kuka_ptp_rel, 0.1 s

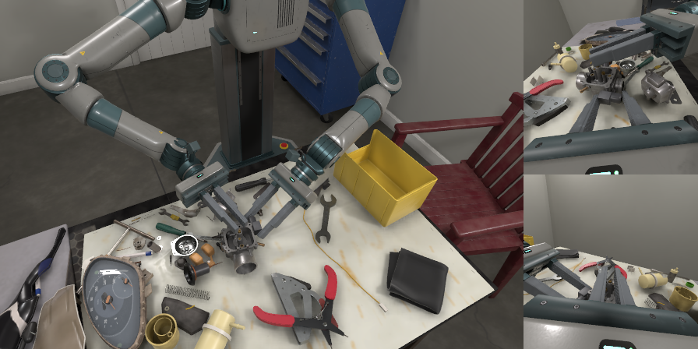R joints 50 73 -84 115 -46 -34 120, 670 -372 124, 95 26 -16, 26 -96 0, 16. L joints 60 -1 -79 69 -102 33 -23, 644 -316 49, 15 -83 -53, -98 -18 0, 54. Torso joints 652. Camera 1120 -538 815, -60 30 -74, 44 90 1

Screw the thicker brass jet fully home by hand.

R: PTP_REL {A1 2.52, A2 0.57, A3 -1.38, A4 0.53, A5 4.39, A6 1.50, A7 -5.73}
L: GRIP(48.1)
